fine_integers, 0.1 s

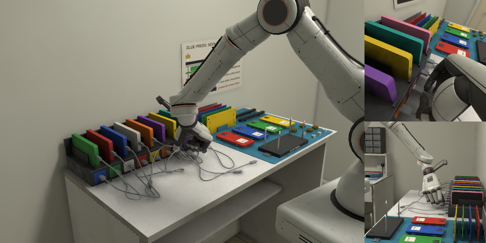R 717 102 19, 36 16 -92, 23 -97 -8, 4, tips 24 49 155, 25 86 157, 9 62 105, -14 57 94, -30 55 85. Base. Camera -288 748 572, 79 -51 -34, -55 -84 -2
71669,10236,1864,-29477,-3240,-5740,381,2407,4864,15500,2502,8562,15725,892,6188,10483,-1387,5686,9376,-3017,5512,8467,0,0,0

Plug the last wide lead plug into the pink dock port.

71651,10139,1814,-29482,-3241,-5738,0,2401,5107,15499,2602,7962,15725,882,6212,10522,-1399,5763,9288,-2968,5493,8481,0,2,-1
